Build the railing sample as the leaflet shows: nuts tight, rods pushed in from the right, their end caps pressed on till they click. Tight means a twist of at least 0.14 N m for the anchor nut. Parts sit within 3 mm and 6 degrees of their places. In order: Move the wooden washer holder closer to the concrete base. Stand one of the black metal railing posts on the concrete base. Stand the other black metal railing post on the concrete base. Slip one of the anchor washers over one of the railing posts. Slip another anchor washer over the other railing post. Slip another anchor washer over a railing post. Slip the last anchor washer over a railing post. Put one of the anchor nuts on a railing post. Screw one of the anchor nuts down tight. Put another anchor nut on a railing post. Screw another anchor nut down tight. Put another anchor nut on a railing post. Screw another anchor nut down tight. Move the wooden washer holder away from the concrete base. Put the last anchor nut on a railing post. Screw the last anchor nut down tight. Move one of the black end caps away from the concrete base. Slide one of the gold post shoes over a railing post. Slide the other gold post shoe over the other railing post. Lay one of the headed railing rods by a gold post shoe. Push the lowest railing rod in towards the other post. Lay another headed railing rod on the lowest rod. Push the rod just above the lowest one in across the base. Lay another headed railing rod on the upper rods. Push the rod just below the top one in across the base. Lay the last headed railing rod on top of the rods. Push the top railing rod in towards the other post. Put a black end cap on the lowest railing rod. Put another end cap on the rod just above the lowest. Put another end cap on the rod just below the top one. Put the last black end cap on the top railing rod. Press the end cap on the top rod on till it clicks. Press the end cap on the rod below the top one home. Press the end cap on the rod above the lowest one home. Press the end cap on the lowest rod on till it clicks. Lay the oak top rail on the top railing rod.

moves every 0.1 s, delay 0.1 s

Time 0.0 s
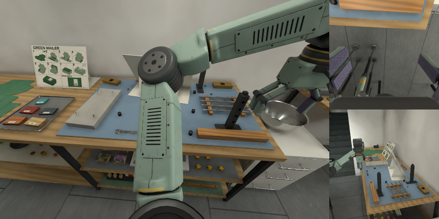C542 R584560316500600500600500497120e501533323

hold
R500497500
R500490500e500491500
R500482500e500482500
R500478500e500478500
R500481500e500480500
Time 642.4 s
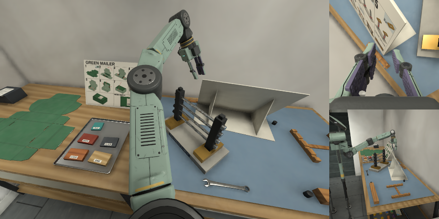C542 R549569402547588491425534442032e490546328

R552484499510500496500
R552485497510500496500
R553487495510500496500
R554489493510501496500
R552491492509501497500e517498499
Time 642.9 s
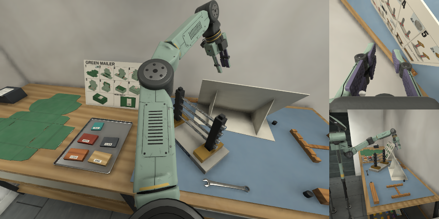C542 R578560401553585507429549450032e498541327

R553492491510500498500e520499500
R554493489510501498500e522499499
R553495488510501499500e525502500
R552497488510501499500e527502499
R553498486510501499500
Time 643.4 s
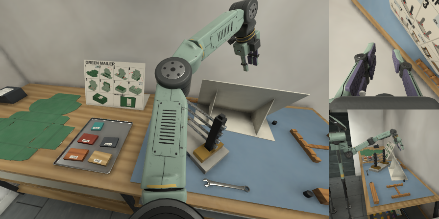C542 R607556396556581520429559461032e511541327

R552500485510501501500
R553502484510501502500
R552504484510501502500
R551507483510501502500
R549509482510500503500
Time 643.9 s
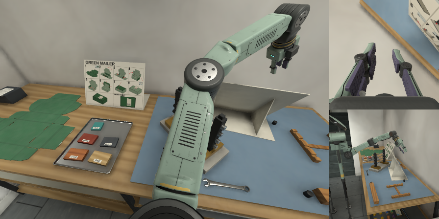C542 R635556388555577533427563474032e529540322

R547512482510500505500
R548515480511500506500
R545519480511500506500
R542524479511501507500
R538529479512500509500
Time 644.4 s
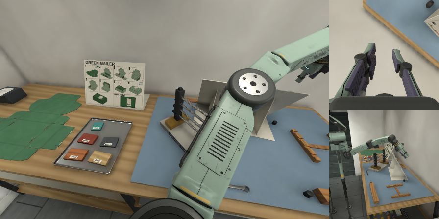C542 R662564377548574547421560486032e553543311

R533536479512500510500
R526542480512500511500
R515547483513500512500
R505548485513500513500
R495548489512499514500
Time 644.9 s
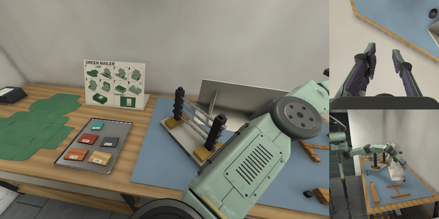C542 R677584366535570563411545499032e571553299

R488546492511499515500
R483541495511499515500
R479538497511499515500
R478534499510499515500
R480529501509499514500
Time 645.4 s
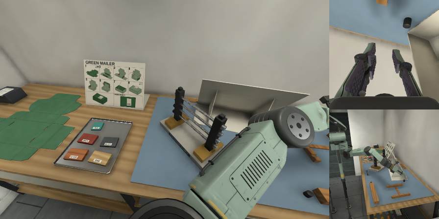C542 R671608362515561578402519505032e573559300

R484523500507500511500e502514504
R489517499505500508500
R494508501502499504500
R498504499501499502500
hold
